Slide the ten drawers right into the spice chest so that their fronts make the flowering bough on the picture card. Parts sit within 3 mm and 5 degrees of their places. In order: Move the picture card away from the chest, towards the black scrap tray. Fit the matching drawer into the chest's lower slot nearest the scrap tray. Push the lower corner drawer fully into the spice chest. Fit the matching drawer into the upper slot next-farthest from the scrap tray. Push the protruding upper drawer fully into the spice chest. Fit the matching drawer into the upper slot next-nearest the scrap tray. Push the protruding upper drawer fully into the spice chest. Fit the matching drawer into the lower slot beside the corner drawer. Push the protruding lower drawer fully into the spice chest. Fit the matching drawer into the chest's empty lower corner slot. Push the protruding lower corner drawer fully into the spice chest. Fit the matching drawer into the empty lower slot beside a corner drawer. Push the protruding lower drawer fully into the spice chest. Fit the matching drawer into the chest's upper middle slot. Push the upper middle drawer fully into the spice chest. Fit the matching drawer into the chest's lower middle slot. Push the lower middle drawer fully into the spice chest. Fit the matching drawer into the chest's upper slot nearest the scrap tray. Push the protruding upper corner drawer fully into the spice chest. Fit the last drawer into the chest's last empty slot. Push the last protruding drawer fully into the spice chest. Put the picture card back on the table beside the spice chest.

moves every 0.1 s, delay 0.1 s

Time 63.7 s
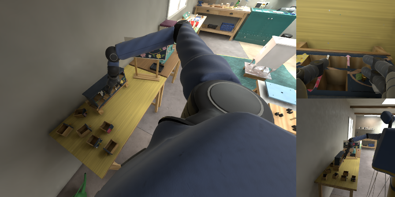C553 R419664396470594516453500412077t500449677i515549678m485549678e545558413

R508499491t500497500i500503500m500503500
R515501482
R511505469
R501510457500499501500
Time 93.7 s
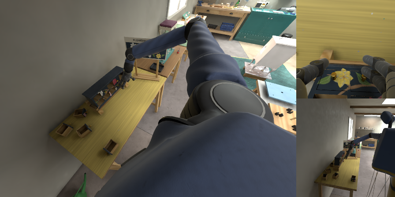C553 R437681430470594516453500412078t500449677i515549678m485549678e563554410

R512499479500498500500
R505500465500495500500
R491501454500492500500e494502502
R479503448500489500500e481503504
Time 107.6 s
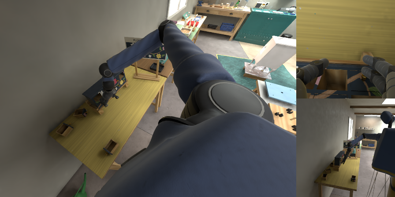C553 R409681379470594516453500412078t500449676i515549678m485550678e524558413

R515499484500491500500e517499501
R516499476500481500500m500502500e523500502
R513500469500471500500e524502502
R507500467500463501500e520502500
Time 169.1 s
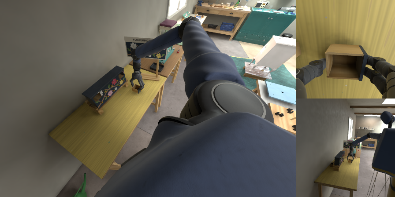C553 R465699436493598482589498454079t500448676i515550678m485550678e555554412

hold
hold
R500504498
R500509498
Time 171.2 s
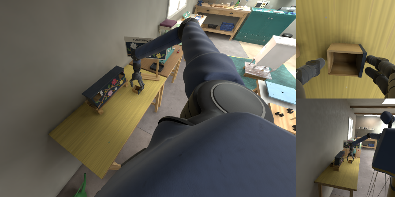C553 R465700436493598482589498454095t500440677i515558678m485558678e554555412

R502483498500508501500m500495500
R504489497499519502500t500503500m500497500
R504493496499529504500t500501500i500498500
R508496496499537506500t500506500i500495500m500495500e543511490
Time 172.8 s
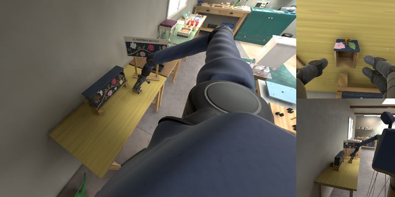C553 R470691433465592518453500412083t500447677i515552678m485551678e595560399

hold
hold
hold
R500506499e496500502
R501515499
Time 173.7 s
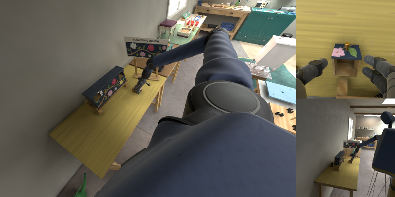C553 R470700433466592518453500412082t500447677i515552678m485551678e592563400

R500507498t500505500i500496500m500496500
Rt500499500i500499500m500500501
R499498499t500499500m500501500
Rt500504500i500496500m500496500
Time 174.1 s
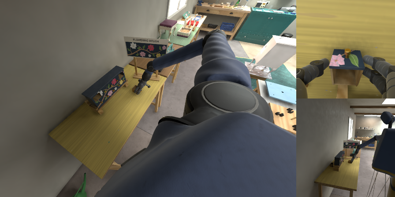C553 R470705433466592518453500412077t500450677i515549678m485549678e591565400

Ri500495500
Ri500495500m500495500
Rt500505500i500495500m500495500
Rt500501500i500499500m500499500
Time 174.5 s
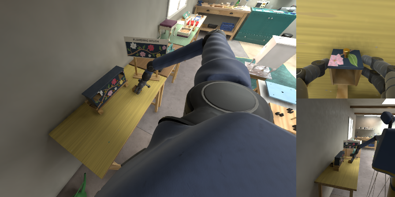C553 R470705433465592518453500412068t500454677i515545678m485545678e591565400

Rt500507499i500495499m500495499
Rt500513498i500491499m500491499
Rt500516497i500488498m500488498
R500497498
R500491498t500517497i500486498m500486498
R500484499t500516497i500487498
R500475499m500487498
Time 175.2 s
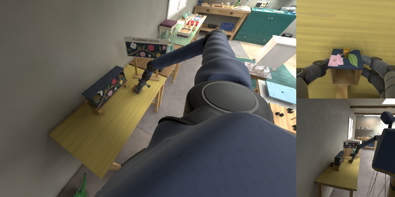C553 R470703433465592518453500412065t500456676i515543678m485544678e591565400

R500470498t500515497e507488498
R500473498
R500480499i500488498m500488498
R500489499i500488499
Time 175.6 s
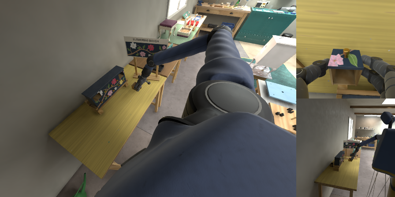C553 R470692433465592519453500412065t500456676i515543678m485543678e594560399

hold
Rt500514498
hold
R500496498
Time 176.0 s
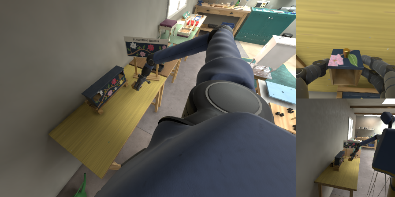C553 R470691433466592518453500412065t500456676i515543678m485543678e595560399

R499487498
R496476498
R487466497i500489499m500489499
R477459496
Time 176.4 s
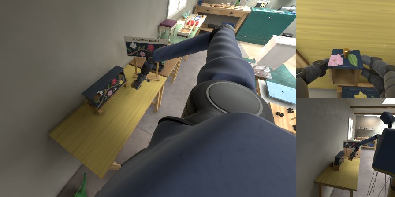C553 R469684433465592519453500412065t500456677i515543678m485543678e596558398

R470454495500500500500
R467453495500501501500i500489498e483486509
R469459496t500513498
R473467498i500490498m500490498
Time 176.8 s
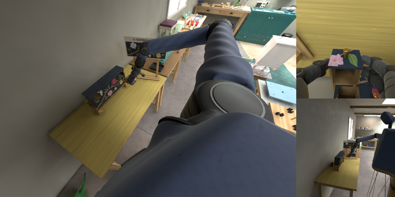C553 R457666432464591519452500412065t500456677i515543678m485543678e591554401

R478481502
R484492505
R491497503
hold
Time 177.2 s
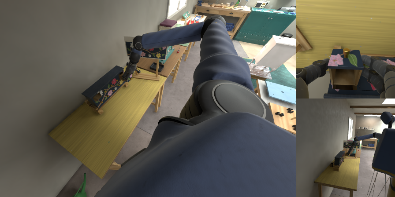C553 R448660433465592519452500412065t500456677i515543678m485543678e583551404

hold
hold
hold
R498499498
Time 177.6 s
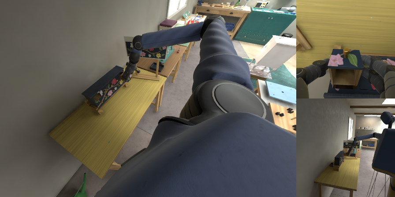C553 R448659433465592519452500412065t500456677i515543678m485543678e582551405

R496500498
R494499500
R493498502
R492498502
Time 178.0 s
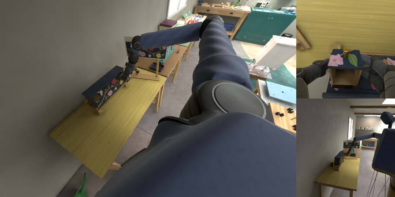C553 R446660434465592519452500412065t500456677i515543678m485543678e581551405

R492498503
R490498504
R488498504
R486498505
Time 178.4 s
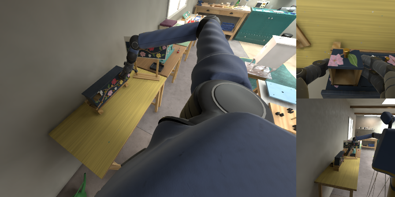C553 R442660436465592519452500412065t500456677i515543678m485543678e577551406

R486498506e486499505
R488498505e488498505
R491497503
R496497501
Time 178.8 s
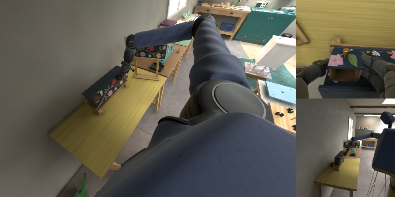C553 R437660439465592519452500412065t500456677i515543678m485543678e571551408

hold
hold
R500498498
hold
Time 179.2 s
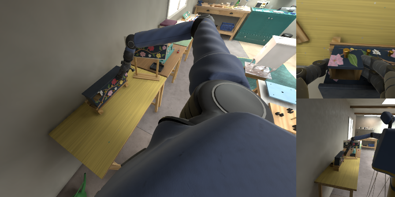C553 R436660439465592519452500412065t500456677i515543678m485543678e570551408

hold
Rt500507499i500495499m500495499
Rt500499500i500499500m500499500
Rt500498500i500501500m500501500
Rt500497500i500503500m500503500
Rt500497500i500504500m500504500
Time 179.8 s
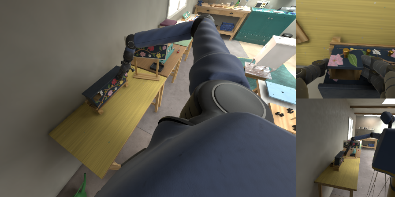C553 R436660439465592519452500412068t500454677i515544678m485544678e570551408

Rt500495500i500505500m500505500
Rt500496500
Rt500498500m500502500
R503499497
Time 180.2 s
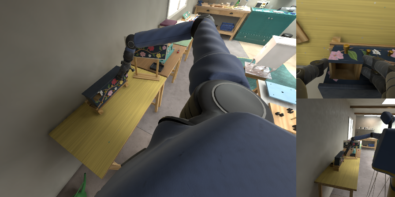C553 R436660439465592519452500412077t500449677i515548678m485549678e570551408

R509499494
R517501489499500498500
R526505485499500497500
R531508488499499497500
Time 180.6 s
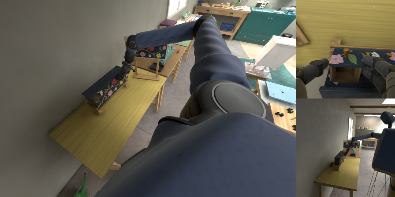C553 R440660437466592519452500412078t500449677i515549678m485549678e574551407

R535508495498499497500
R531506505498499497500e519500494
R523505515e514499496
R511504519
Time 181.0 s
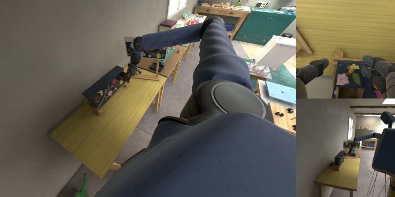C553 R454664436469594516453500412078t500449677i515549678m485549678e583552405

R501501516
R492498512
R485494510
R481493509
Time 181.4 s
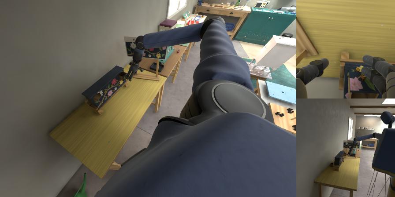C553 R455666443470594516453500412078t500449677i515549678m485549678e582552405

R480493508
R482495507
R486496506
R491497504
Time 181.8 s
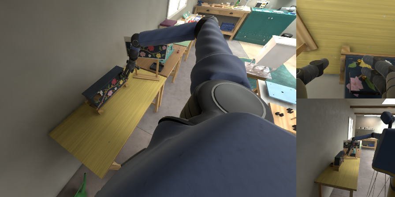C553 R447664447470594516453500412078t500449677i515549678m485549678e574552407

R493497502e491499503
R498498499e497499501
R504498496e504500500
R506498495
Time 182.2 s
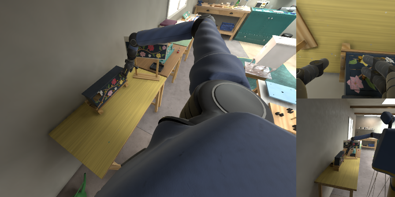C553 R445663449470594516454500411078t500449677i515549678m485549678e571551408

R504498496
hold
hold
R506493492t500496500i500504500m500504500
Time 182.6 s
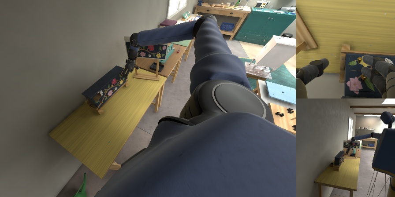C553 R446663448470594516453500412078t500449677i515549678m485549678e573551408

R510485484t500489500i500511500m500511500
R503471479500501499500t500490500m500510500
R491460477499502497500
R476454477498503496500e474480507
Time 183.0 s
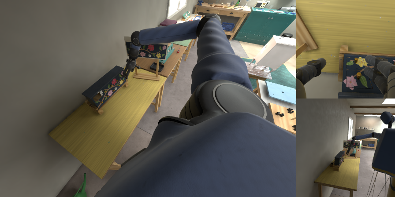C553 R449657443470594516453500412094t500441677i515557678m485557678e577549406

R466453479498503495500e459476510
R457458481497504493500e444478512
R450466483497505493500e434477511
R446480485497505492500
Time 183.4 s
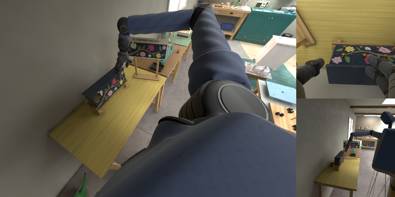C553 R436639435477596515448501414098t500439677i515560678m485560678e561540410

R445488488497505492500
R444496488496506492500
R444498488496507492500
R444499488496507492500e416494490
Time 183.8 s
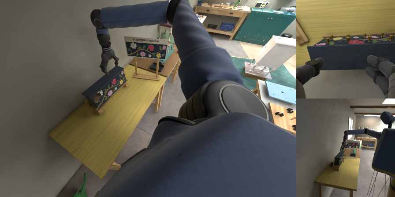C553 R413634430489599511442503419098t500439677i515560678m485560678e529533412

R444499488497506493500
R445503486497505494500e420493480
R448512485497504495500e425496477
R451520485498503496500e428501474
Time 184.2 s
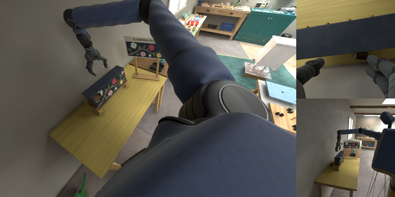C553 R390635425501600505435505424098t500439677i515560678m485560678e495530406

R455529485499503496500e431502470
R460533487499503497500e434504468
R469534490499502498500e447509472
R479532492499502499500e463518480
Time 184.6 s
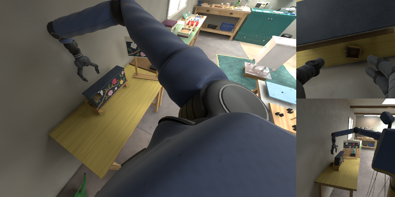C553 R371647419508600501431507428098t500439677i515560678m485560678e466529394

R490525495e478520489
R497517497
R501508499
R501502498
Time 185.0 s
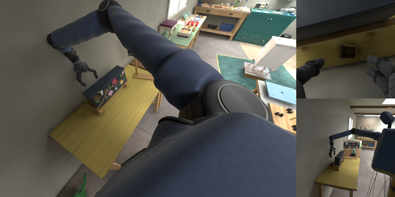C553 R365658417510600500430507429099t500439677i515560678m485560678e457535389

R500498498500500500500
hold
hold
hold
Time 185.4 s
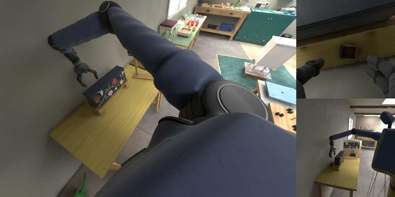C553 R364659417510600500430507429099t500439677i515560678m485560678e456535389

hold
hold
R501498498
hold
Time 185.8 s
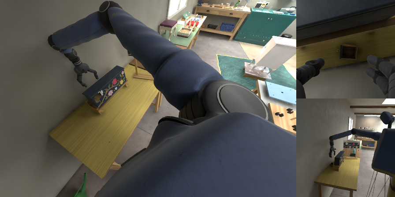C553 R365659417510600500430507429099t500439677i515560678m485560678e457535389

hold
R499507498
R498517498
R498528498
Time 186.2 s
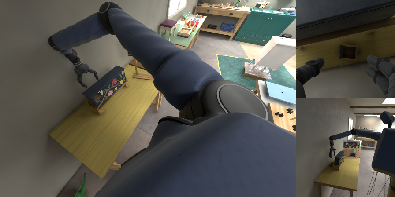C553 R364662417510600500430507429099t500439677i515560678m485560678e456536389

R497534499501500500500
R499537498
R500537498
R501535499
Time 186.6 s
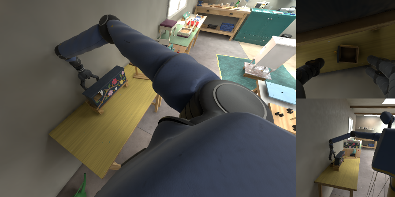C553 R364677417510599500430507429099t500439677i515560678m485560678e453546387

R501532498e488525492
R501524498
R499515498
R500507498
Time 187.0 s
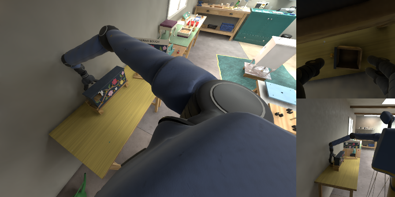C553 R364690417510599500430507429099t500439677i515560678m485560678e450556385

R501501498
hold
hold
hold
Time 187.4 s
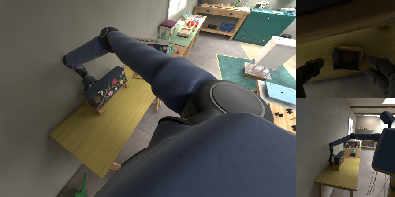C553 R364692417510600500430507429099t500439677i515560678m485560678e450557385

hold
hold
R499499498
hold
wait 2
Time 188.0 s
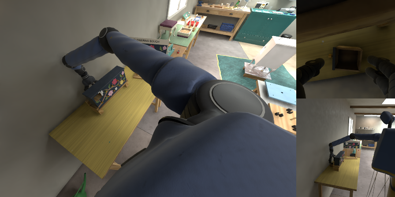C553 R363692417510600500430507429099t500439677i515560678m485560678e450558385

R500502498
R499507498
R499511498
R500513499
R501515498
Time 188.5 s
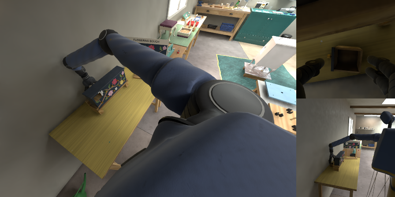C553 R363695417510600500430507429099t500439677i515560678m485560678e448560384

R501516498t500502500i500499500m500499500
R501513498i500498500
R501510498
R500505499m500499500
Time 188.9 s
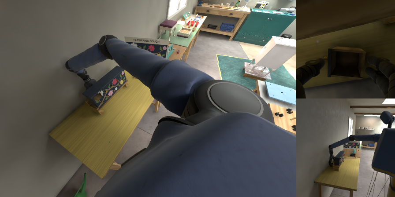C553 R363702417510600500430507429097t500440677i515559678m485559678e447565382

hold
R501498498
R501498498t500503500i500496500m500496500
Rt500509500i500495500m500495500
